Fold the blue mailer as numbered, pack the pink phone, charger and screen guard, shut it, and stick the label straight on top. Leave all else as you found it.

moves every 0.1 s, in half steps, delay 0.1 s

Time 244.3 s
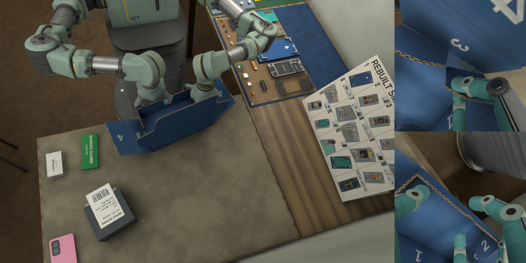C565 R476705376496597522572487569066t500449647i518511647m456525647e409649375 L522717370503600492600498505077t500496638i602444623m485490646e570672423

R483470440510510477500t500511499m510495499
R472460413514514465500t500512500m510494500
R457456400516518456500t500512500m510494500
R433466403517520452500t500512500m510494500
R409476412519522450500t500512500m510494500
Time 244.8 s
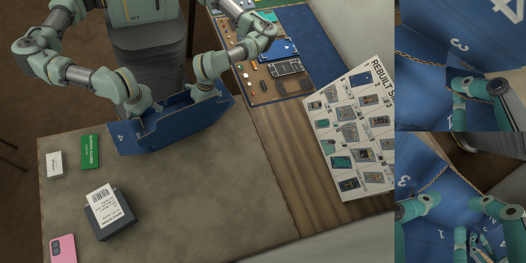C565 R471698360520593530572465559043t500466647i517510646m470517647e399652375 L522717370503600492600498505077t500496638i602444623m485490646e570672423

R390488422519522450500t500512500m510494500
R379494429519522450500t500503499i496497498m504498499
R377498432519522450500t500501500i501500500m501500500
R380500434519520450500t500502499i499499499m502499499
R392508439516518456500t500511496i491494495m512493495
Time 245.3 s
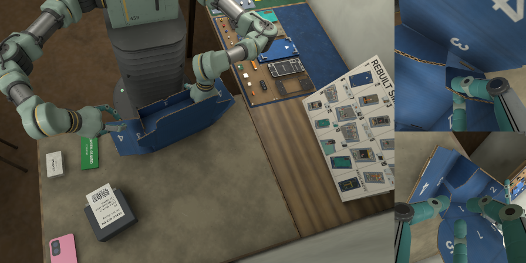C565 R448695343559573536560431540028t500476646i516509646m479512646e376664379 L522717370503600492600498505076t500496638i602444623m485490646e570672423

R409524449513514466500t500518493i481489489m521488489
R436546464508510478500t500501501i503502502m501499501
R460558476t500499501i501501501m500500501
R481544489t500491504i512507506m491506506
R494520498t500495502i507504503m495503503
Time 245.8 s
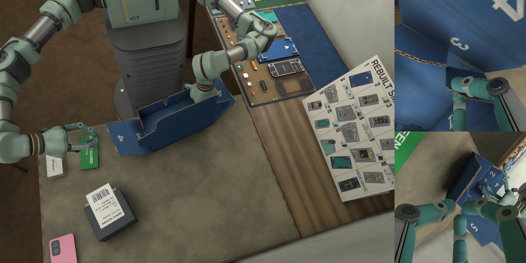C565 R431703333575556536547417529012t500484645i511506644m487507644e369673381 L522717370503600492600498505076t500496638i602444623m485490646e570672423

hold
Rt500499501
hold
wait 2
R503496505
hold
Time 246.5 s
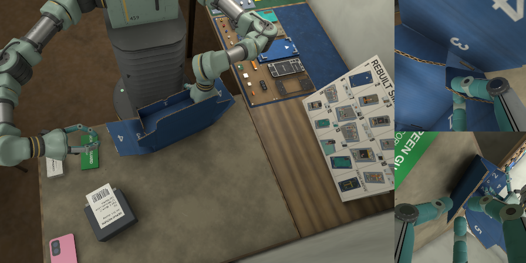C565 R431705332575556535548417530023t500480647i517510646m483510646e370674381 L522717370503600492600498505076t500496638i603444623m485490646e570672423

R503496505
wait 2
R505522507
R511546509
R515560513
R522554514 L502498501500500500500
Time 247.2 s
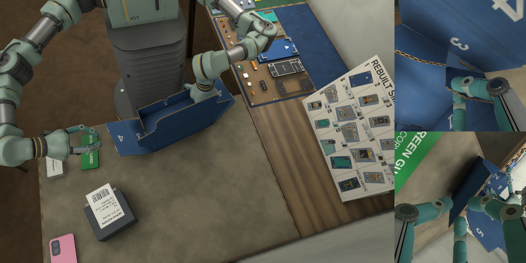C565 R432708333575556536548417529023t500480646i517510646m483510646e369676381 L522717370503600492600498505076t500496638i602444623m485490646e570672423

R536536523
R554516533
R561484536
R562458535499500502500 L500496503
R561442534497500503500
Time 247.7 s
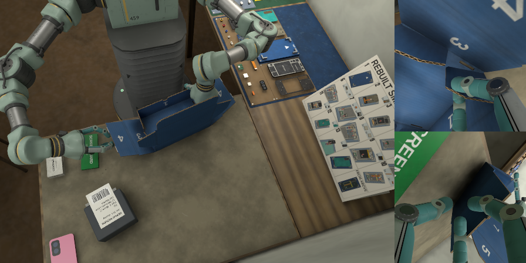C565 R440716338575556536548417530023t500480647i517510646m483510646e368682382 L522717370503600493600498505077t500496638i603444623m485490646e570672423

R561438534498500506500
R564442536 Li498496501
R567452539496500505500 Li496494500
R570464541496500505500 Li495492500
R570474541496502505500
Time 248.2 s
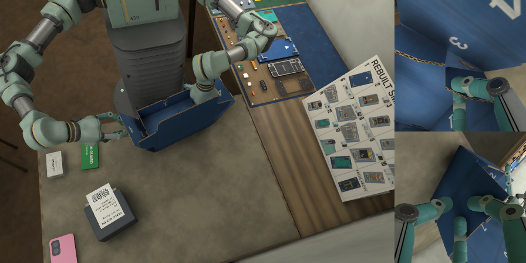C565 R454704345573559535551419531023t500480647i517510646m483509646e369678381 L522717370503600492600498505076t500495638i601442623m485490646e570672423

R551484530 Li499497499
R525490516499500502500 Li502502500
R506496505
L500498503
Li499507504
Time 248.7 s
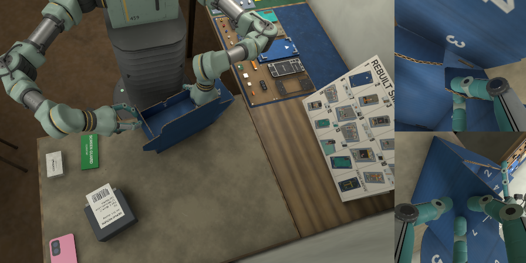C565 R463701350572561533553421532023t500480647i517509646m483509646e372677380 L522717370503600492600498505077t500495638i600439623m486490646e570672423

Ri501501501 Li498510506
Li498512507
Ri501502501 L503498503i496511508
R499498502 L503498503500500500500i492508509
Ri500501500 Li489502509
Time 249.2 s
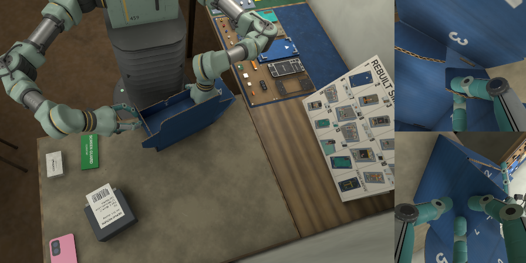C565 R463701350572561533553421532024t500480647i518510647m483509646e372677380 L522717370503600492600498505074t500495638i601448626m486491646e570672423

hold
hold
hold
hold
R509500505 L500512503506500502500
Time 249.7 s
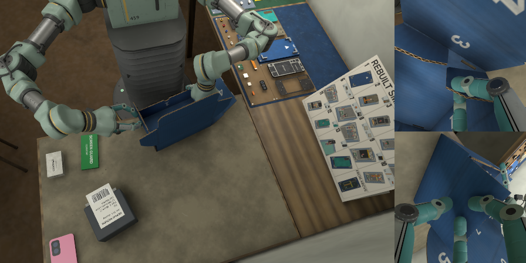C565 R463701349572561533553421532023t500480647i517510647m483509646e372677380 L522717371502600493600498505072t500496638i597448629m485491646e570672423

R518502507499500502500 L499524504513500506500
R529508512499498504500 L499526504
R535512514498498506500 L500518503506498502500
R534520513495498509500
R528526511494500510500i501500500 L500512503i500495498
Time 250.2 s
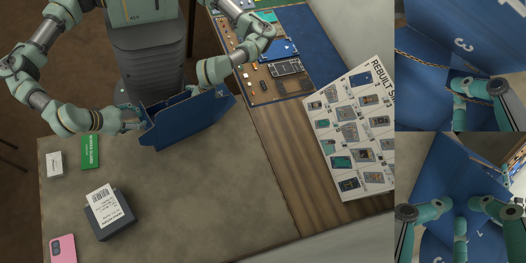C565 R467703351570563533554423533023t500480647i517510647m483509646e375677379 L522719371498600499600502505072t500495637i596448630m485491645e569673422

R519528508493500515500 Li498493498
R510526506491500516500 Li497491498
R506518502492500512500 Li495494501
R503512503 Li496499502
Ri504497501 Li499505503
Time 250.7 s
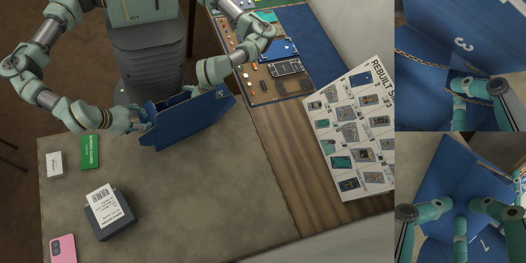C565 R470707352564571530561430537023t500480647i516513646m483510646e378676377 L522719371499600498600501505074t500495637i594439627m485491645e569673422

Ri504496502
hold
Ri504496502
hold
Ri505496502
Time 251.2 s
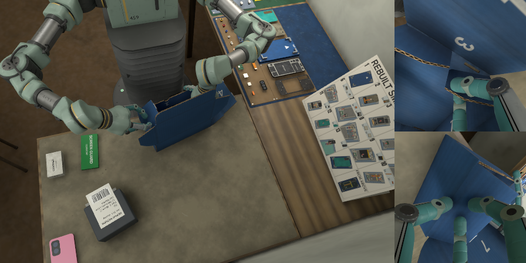C565 R470707352563571530561430537023t500480647i516511646m483510646e378675377 L521719371499600498600501506073t500495637i595442628m485491645e569673422

hold
hold
hold
Ri504499502
hold
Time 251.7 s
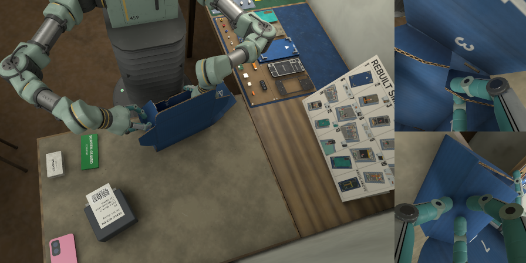C565 R470707352563571530561430537023t500480647i517508646m483510646e378675377 L521719371499600498600501506073t500495637i595442628m485491645e569673422

Ri504501503
Ri504502503
Li501499499
Ri504503502
Li502499498
Ri504504502 Li501500500
Li500501501
Ri503505503 Li498502502
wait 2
Ri503505503
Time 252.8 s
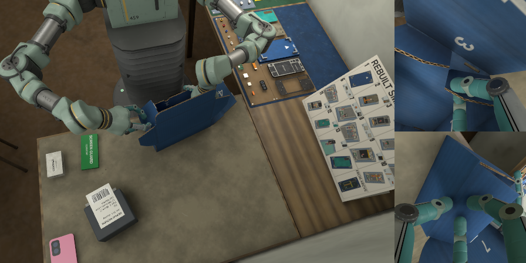C565 R469707352563571530561430537023t500480647i517508646m483510646e378675377 L521719371499600498600501506073t500495637i595442628m485491645e569673422

Ri503506503 Li501499499
hold
Li502499498
Ri504506502
Ri504507502
R509506505498502506500 Li500501501
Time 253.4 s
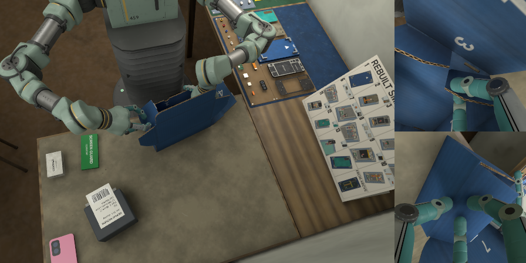C565 R469708352563571530561430537023t500480647i517509647m483510646e378675377 L521719371499600498600501505074t500495637i596441626m485491645e569673423

R512510508490502518500
R513512509486502525500i503506503
R513512509487502521500 L503504505504500501500
L503500503506500502500
L502496501509500502500
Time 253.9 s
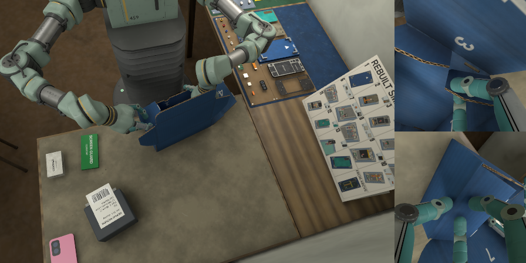C565 R470709352555580525568440541024t500480647i518511647m483510646e380671376 L522719371499600499600501505075t500495637i598441626m485491645e569673423

Ri503502502 L502494501i499500500
L502494501504500501500i498499501
Ri502499501 L500496503i497499501
Li495500503
Ri502498501 Lt500496497
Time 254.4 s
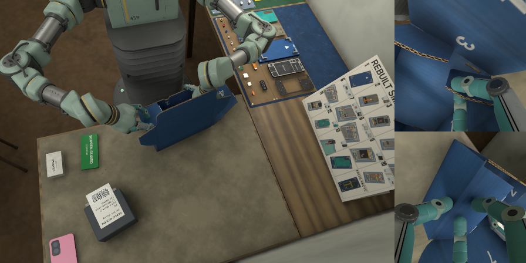C565 R471709352554580524569441541025t500480647i517515648m483510646e381671376 L522718371497600502600503505074t500496638i597441626m485491646e569672422

Ri502497500 Li496502503
Ri502496500
Ri502495500
R500504503
Ri502494500
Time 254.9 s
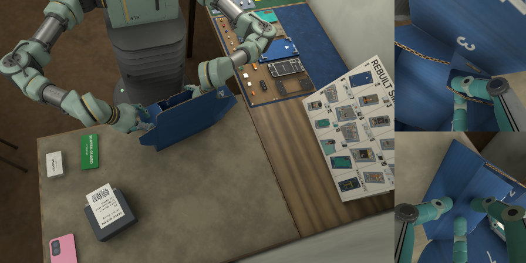C565 R471709352554580524569441541025t500480647i517514647m483510646e381671376 L522718371497600503600503505071t500496638i592443630m484491646e568672422

Ri502493500
Ri502492500
hold
Ri502491500
Ri502491499
R499508502499500504500i502490499 L498498499
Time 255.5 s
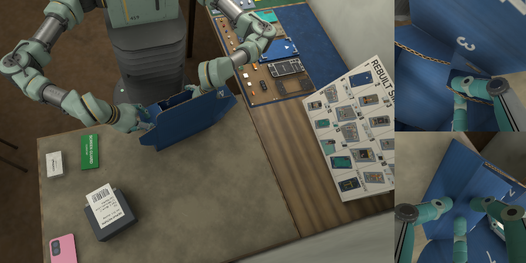C565 R471709352554580524569441541024t500480647i517513647m483510646e381671376 L522718371497600503600503505071t500496638i592443630m484491646e568672422

R500512503496500507500
R503520505491500516500i502490499 L500496500
R505528507485502527500
R508534506480502536500
R508538506478504539500
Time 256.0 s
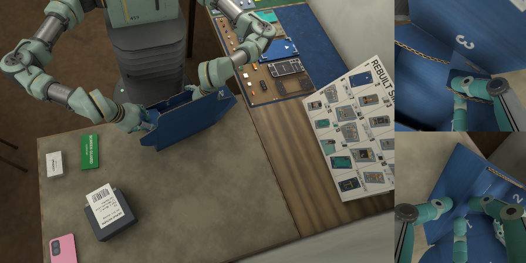C565 R472712353546587520575451543024t500480647i517511646m483510646e383669376 L522718371497600503600503505070t500496638i592443630m485491646e568672422

R508540506478502541500
R506536505478502541500
R503530505479502540500
R502528504478502539500 L499498502
R500524503482502530500
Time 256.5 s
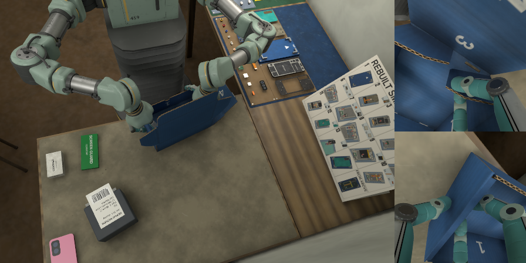C565 R473719353518598504586482547025t500478647i518510647m483510646e395660374 L522718371497600503600503505071t500496638i592443630m485491646e568672422

hold
Rt500504499m499499500
Ri500490498
Rt500506498
Rm499498500
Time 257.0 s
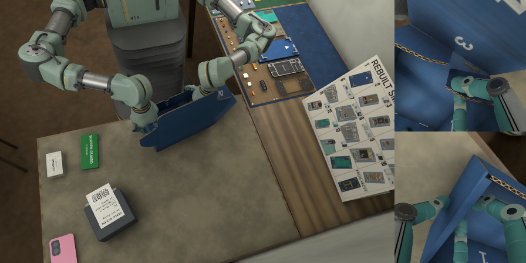C565 R473720353508600498588494547027t500477647i518511647m483511646e401657374 L522718371497600503600503506071t500495638i591442630m485491646e568672422

Rt500505498i498491498m500498500
Rt500503499i495494499m503497500
R494508500t500502499i495496499
Rm504496500
R494506500i494495499m505496499
Rt500502499m505495499
Rm505494499
Rt500501500i494493499m505494499
Rm506494499
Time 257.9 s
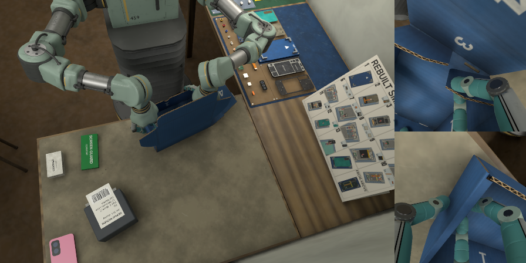C565 R473721353508600498588494548024t500476647i515512648m486511648e401657374 L522718371497600503600503506071t500495638i591442630m485491646e568672422

Ri493493498m507493498
Ri492492498m507493498
Rt500502499m508492498
Ri492492498
Ri492491497m508492497
Rt500510497i487489492m512489492
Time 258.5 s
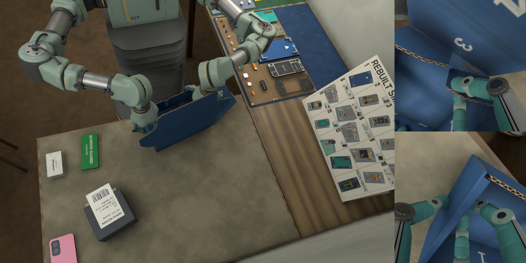C565 R473721353508600498588494548020t500475647i511510650m490510650e401657374 L522718371497600503600503506071t500495638i591442630m485491646e568672422

Rt500520492i477483482m523483483
Rt500528486i468478471m531478472
R493504499i472478473
Rt500527486
R494502500i474481476
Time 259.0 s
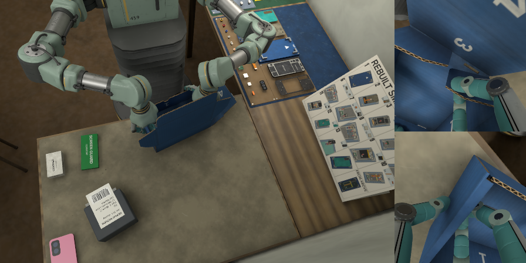C565 R473721353508600498588494548007t500479646i504504645m494504646e401657374 L522718370497600503600503506071t500495638i591443630m485491646e568672422

R496500502i474486478m527486477
R496500502t500520489
R497504503
R497508503t500520489
R497514503
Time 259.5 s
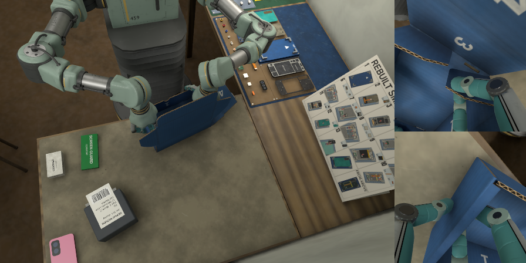C565 R472722353508600498588494548003t500482645i504502644m495502645e400658374 L522718371497600503600503505071t500495638i591443630m485491646e568672422

R497518503
R497522503
R497522503
R497522503502500501500 Li505499497
Li505500497
Li506500497
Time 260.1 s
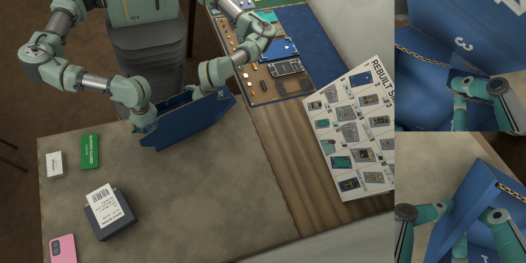C565 R472722353508600497588495548002t500483644i504502644m495502645e400658374 L522718371497600503600503505071t500496638i592443630m485491646e568672422

Li502500498
Lt500505504i500499500m503502498
Lt500516507m494496499
Lt500515506
Lt500512502i499500500m494496498
Lt500515503i501499499m493496501
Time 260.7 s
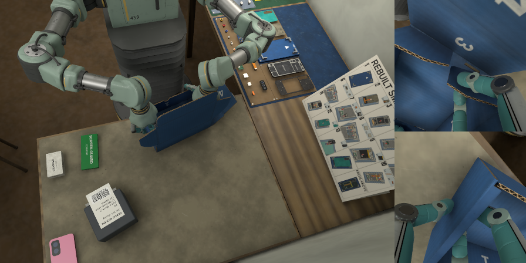C565 R472722353507600497588495548002t500483644i504502644m495502645e400658374 L522718371497600503600503505080t500509644i597442627m481488645e568672422

Li501500499m496498501
Lt500508503i499500500m498499502
Lt500501501i499501501
Li500502500m501501501
hold
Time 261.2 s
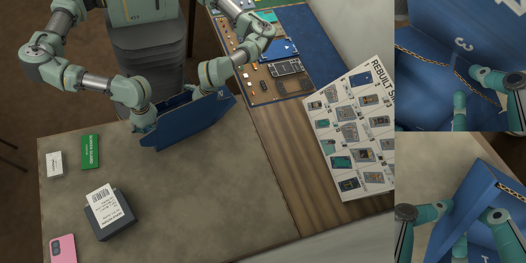C565 R472722353507600497588495548002t500483644i504502644m495502645e400658374 L522718371497600503600503505091t500521647i596442627m476486646e568672422

hold
Li502499498
Lt500499500
hold
hold
L497478503
